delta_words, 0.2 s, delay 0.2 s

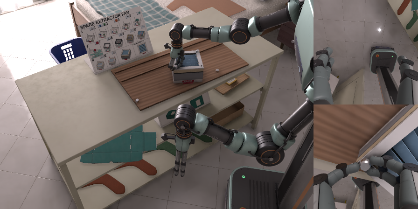R 88 1099 1365, 0 100 1, 60 -1 80, 14, tips 0 -20 130, 12 15 132, -12 8 131. L 82 1022 707, 0 100 0, 20 0 98, 126, tips 0 75 145, 12 -74 147, -12 -74 147. Base. Camera 1214, -1 71 70, 100 2 0

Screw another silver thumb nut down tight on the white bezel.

R right 0 tipaway 0 open 8t500500500i500504499m500510500 L right 0 tipaway 0 B500500500
